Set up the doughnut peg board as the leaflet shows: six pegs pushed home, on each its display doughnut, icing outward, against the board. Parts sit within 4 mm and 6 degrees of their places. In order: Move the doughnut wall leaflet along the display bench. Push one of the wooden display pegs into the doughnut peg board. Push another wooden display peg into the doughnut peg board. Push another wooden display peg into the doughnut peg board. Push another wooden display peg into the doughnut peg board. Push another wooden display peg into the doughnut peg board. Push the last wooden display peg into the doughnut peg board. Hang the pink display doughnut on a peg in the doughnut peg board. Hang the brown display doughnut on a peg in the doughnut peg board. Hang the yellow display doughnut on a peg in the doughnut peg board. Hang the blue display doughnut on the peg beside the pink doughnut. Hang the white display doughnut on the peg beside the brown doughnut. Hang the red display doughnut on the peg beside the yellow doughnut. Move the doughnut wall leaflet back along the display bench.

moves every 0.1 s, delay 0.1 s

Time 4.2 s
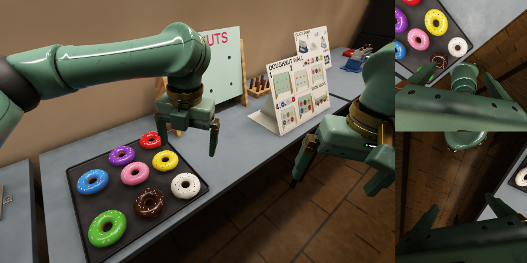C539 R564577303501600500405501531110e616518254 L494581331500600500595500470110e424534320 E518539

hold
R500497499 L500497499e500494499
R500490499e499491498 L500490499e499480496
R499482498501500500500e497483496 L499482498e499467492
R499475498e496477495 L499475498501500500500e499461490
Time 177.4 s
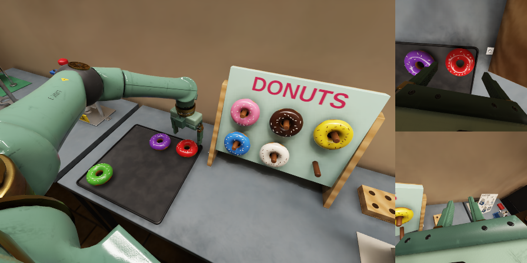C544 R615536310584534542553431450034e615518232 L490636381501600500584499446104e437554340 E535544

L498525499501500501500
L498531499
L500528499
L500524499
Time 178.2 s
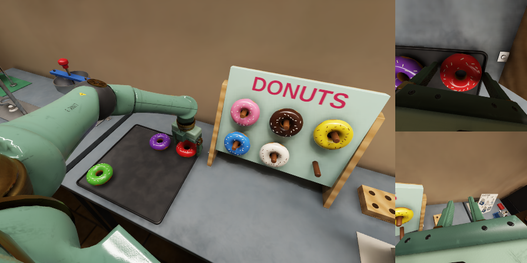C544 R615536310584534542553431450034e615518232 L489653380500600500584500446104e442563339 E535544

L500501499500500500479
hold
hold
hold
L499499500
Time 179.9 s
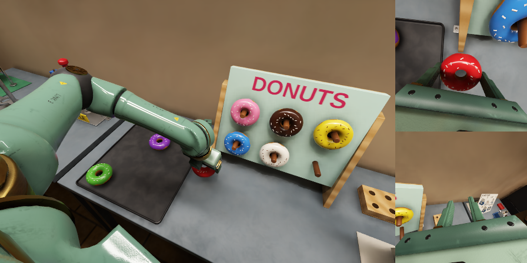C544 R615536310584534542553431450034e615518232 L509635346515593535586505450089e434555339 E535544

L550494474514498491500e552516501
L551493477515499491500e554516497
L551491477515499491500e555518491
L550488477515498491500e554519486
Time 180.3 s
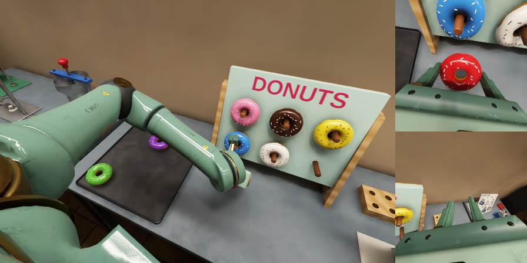C544 R615536310584534542553431450034e615518232 L534632335526579556588504453089e461564338 E535544

L549487478516498491500e553518482
L549485478516499491500e552518477
L550483479517499491500e549517473
L551482481517498490500e544521467
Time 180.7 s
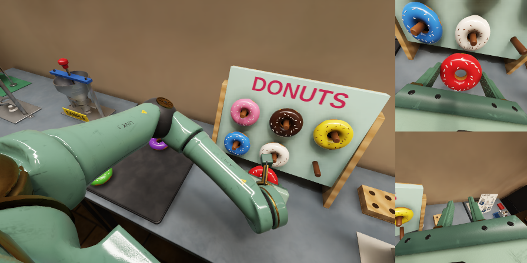C544 R615536310584534542553431450034e615518232 L552627327532562571590504456089e478570332 E535544

L552482484517498490500e539523463
L551483487516499490500e535521462
L548486492515499492500
L541489498513499493500
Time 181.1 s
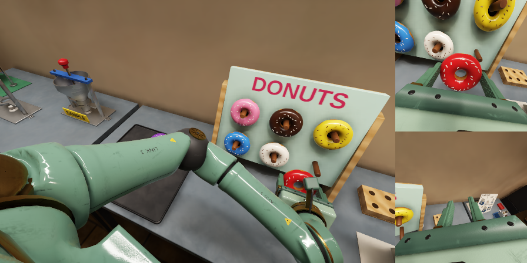C544 R615536310584534542553431450034e615518232 L577619321537536586592501460089e500580312 E535544

L530493505509500495500
L519497510505500497500e510500488
L509500509e502503495
hold
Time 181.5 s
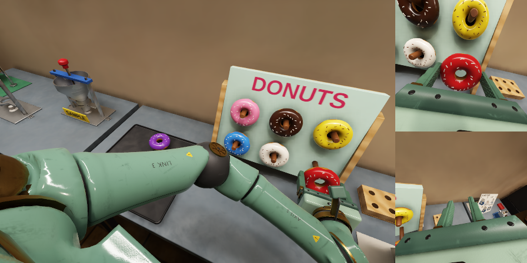C544 R615536310584534542553431450034e615518232 L586618323538526589592500461089e506579306 E535544

hold
hold
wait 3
L499500501
L499500501501500500500
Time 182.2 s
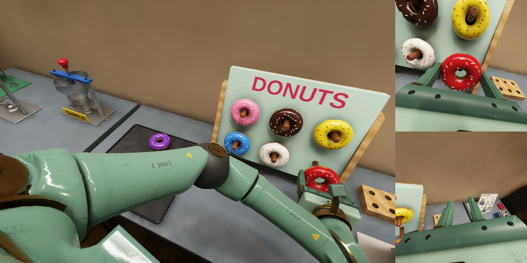C544 R615536310584534542553431450034e615518232 L587618323538526589592500461089e506579306 E535544

hold
hold
hold
L502501508
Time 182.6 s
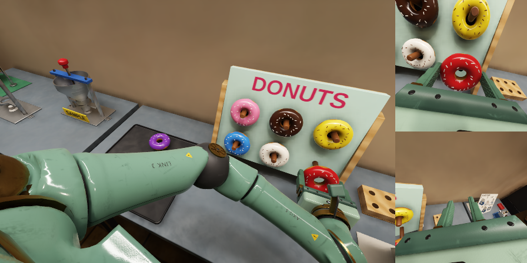C544 R615536310584534542553431450034e615518232 L586618324538525589592500461089e505580306 E535544

L505503516
L508504520
L508505519
L508505518
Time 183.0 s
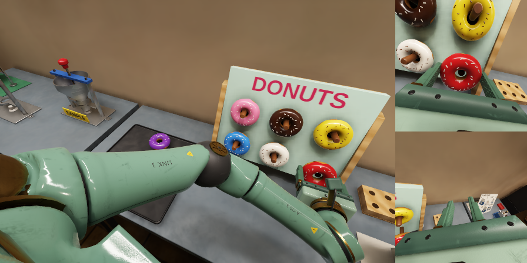C544 R615536310584534542553431450034e615518232 L588619329538525589592500461089e506578306 E535544

L507505516e506493497
L506505515e506494497
L505505513
L504505509
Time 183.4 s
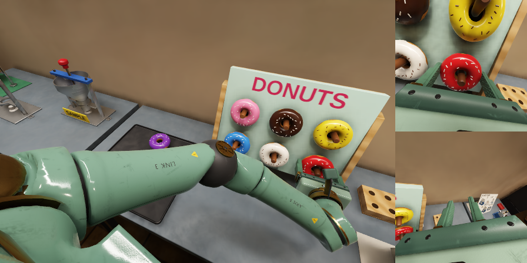C544 R615536310584534542553431450034e615518232 L592622337538525589592500461089e509576305 E535544

L503503507
hold
hold
hold
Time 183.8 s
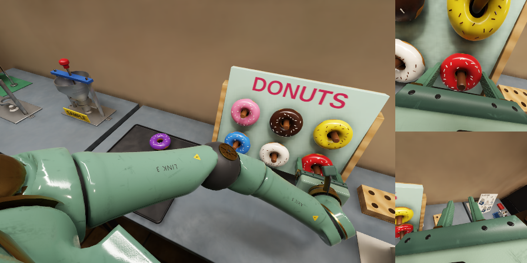C544 R615536310584534542553431450034e616518233 L593623339538525589592500461088e510576304 E535544

E494499
E475494
E445487
E412480
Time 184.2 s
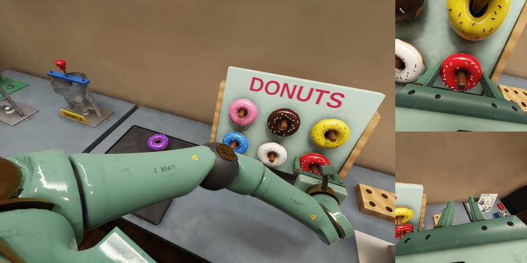C543 R613536314583534544554431452034e616518236 L590623342535525590593500463088e508576304 E533543

E382473
E360468
E346465
E344464
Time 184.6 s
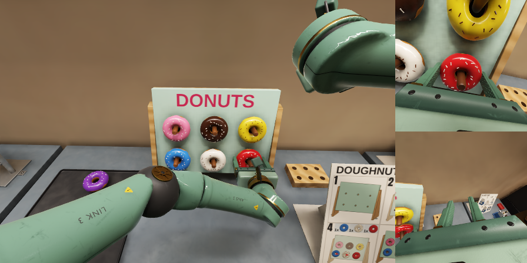C538 R566538352556534576570431479034e602520283 L534625368494525597600500506088e475578299 E508538

E352466
E370470
E397476
E431484
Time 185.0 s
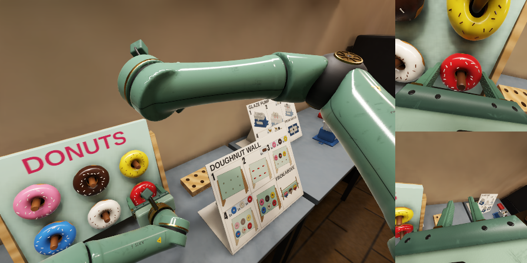C529 R479542366500534594568431525034e549523332 L444628359437525574576500565088e438582269 E471529

hold
hold
hold
hold
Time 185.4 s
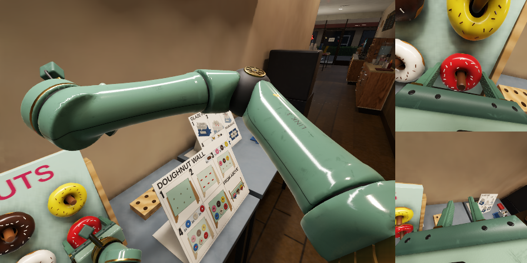C526 R447543357478534591560431540034e524525340 L415630342422525557559500581088e430583253 E458526

hold
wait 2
R503506506498504501518 L497501501
R507513511495509502500 L499500500
R511518515493513503500 L500500499
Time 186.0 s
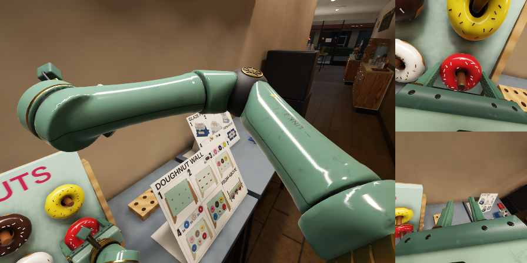C526 R448545358480535591563433539052e523525340 L414630341421525556558500581088e430583252 E457526

R514521516492515504500 L500500499500500500516
R516522516492516504500
R516523517493517504500 L502499499
R516523518494517504500
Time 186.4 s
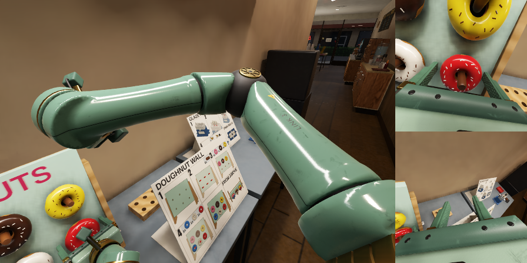C526 R453553364496544590573440533052e523525340 L414630341421525556558500581104e430583252 E457526

R517523517494517504500 L503499498
R518523517495518504500 L510496492
R518524517496518504500 L518493486
R518523517496518504500 L523491480e493505494
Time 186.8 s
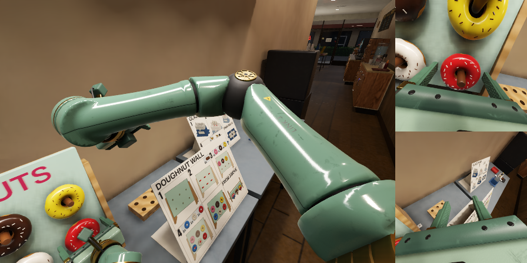C526 R461563372516551584583447517052e522526340 L417629339421525556558500581104e429583251 E457526

R518523516496518503500 L524491476e492507493
R519523516497518503500 L517491471
R519523515497518502500 L506491466
R519521514497518502500 L495491459
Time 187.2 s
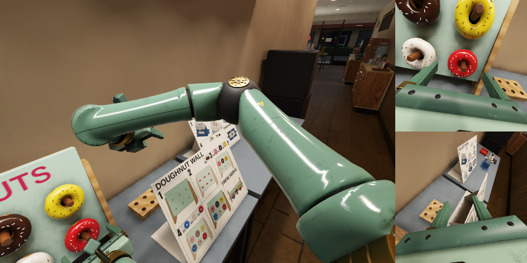C526 R469574380536557574588452494052e520530340 L426625328422526557559500581104e422588245 E457526

R519519513498518502500 L490491452e472524461
R518518511498518501500 L490491452e478529456
R517517510497518500500 L492491455e486528457
R517516510497518499500 L494492464e492522465
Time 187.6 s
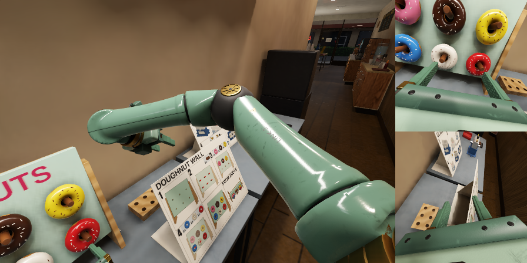C526 R477581385551560561585453475052e518533340 L423622311422526557559500581104e413595232 E457526

R517515510498518499500 L496494474e496514475
R517514509498517499500 L498497486
R517514508498515499500
R515513507499510500500
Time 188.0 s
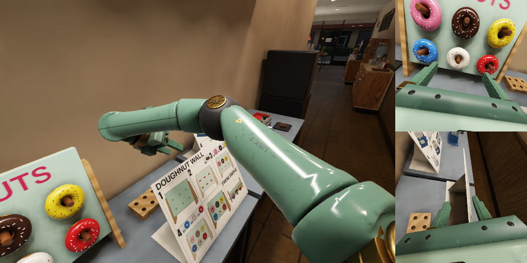C526 R485589390568561541573451453052e512540339 L421620300422526557559500581104e411602221 E457526

R513510506500506500500
R508506504
R504502502
hold
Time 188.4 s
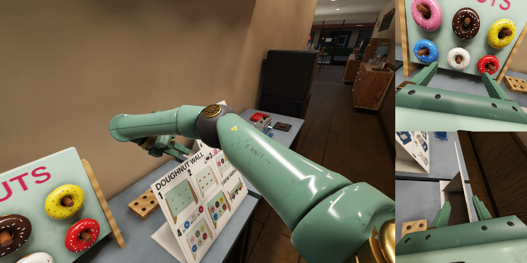C526 R489593392571561535569450447052e512542339 L421620300421525556558501581104e411602221 E457526

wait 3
R500500499
L501499500
hold
hold
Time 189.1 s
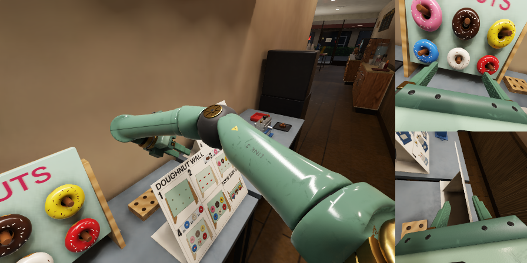C526 R489593392571561535569450448052e512542339 L422619300421525556558501581104e411602221 E457526

hold
R507502498
R514505497
R516506499499501500500
R515508502
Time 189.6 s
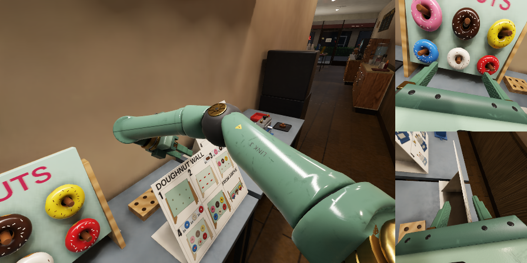C526 R493595392571561535569450448052e517542341 L422619300421525556558501581104e411602221 E457526

R514510504
R513510505
R514510506
R512510505
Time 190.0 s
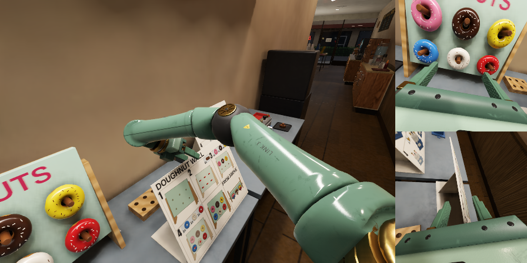C526 R499599394571561534569450448052e522544343 L422619300421525556558501581104e411602221 E457526

R508506503
hold
hold
R500499499501500500460
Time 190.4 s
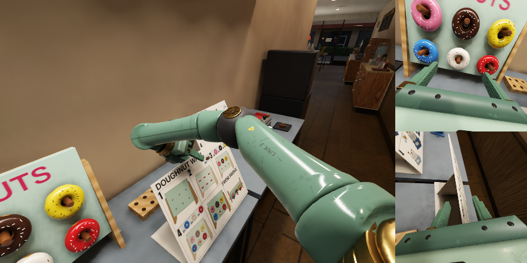C526 R502601395571561534569449448052e523545344 L422619300421525556558501581104e411602221 E457526

R500500500500500500460
R500500500500500500460
R500499499500500500484
R500499499
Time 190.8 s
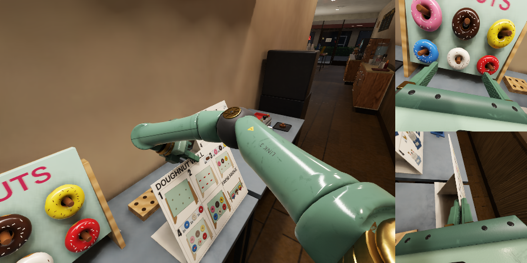C526 R501601395571561534569450448005e523545343 L422619300421525556558501581104e411602221 E457526

hold
R500498499
R498490496
R494481492
R487480482
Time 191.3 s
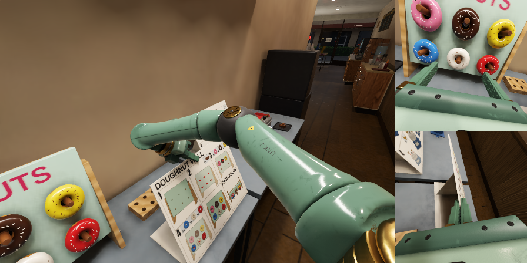C526 R501600394571562534569450448003e523544343 L422619300421525556558501581104e411602221 E457526

R480486473
R474492466
R472497462
R471499461500499499500
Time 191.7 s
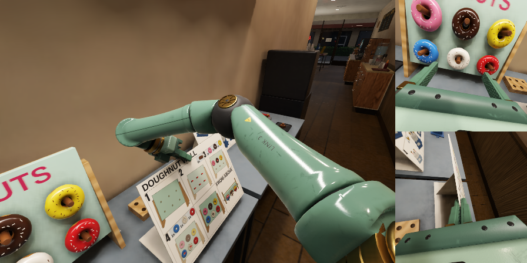C526 R492594382571562534569450447003e516536340 L422619300421525556558501581104e411602221 E457526

R472501462
R477506468
R483513475
R490515485
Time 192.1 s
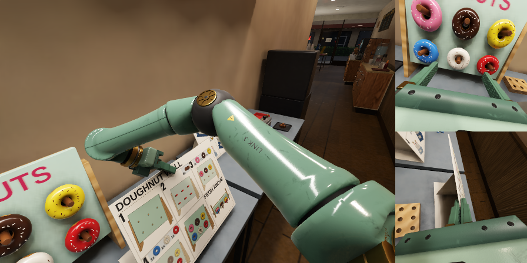C526 R482596369571561535569450448003e509534336 L422619300421525556558501581104e411602221 E457526

R496513493
R499507498
hold
hold
